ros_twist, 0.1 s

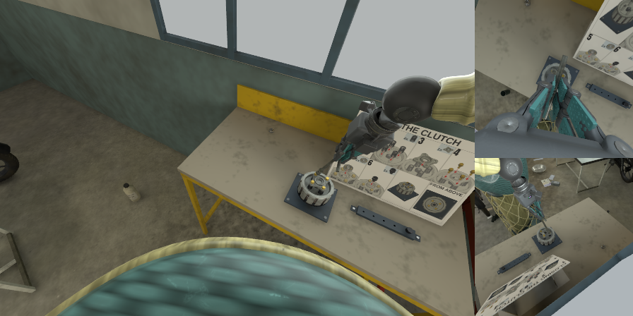R 553 -231 283, 25 11 -96, -21 -96 -17, 8. Base. Camera 125 12 729, 63 10 -77, 16 -99 0

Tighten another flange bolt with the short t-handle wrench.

twist: {linear: {x: 0.004, y: 0.001, z: 0.001}, angular: {x: -0.16, y: -0.04, z: 0.47}}
gripper: {position: 0.000}
cmd_vel: {linear: {x: 0.000, y: 0.000}, angular: {z: 0.00}}
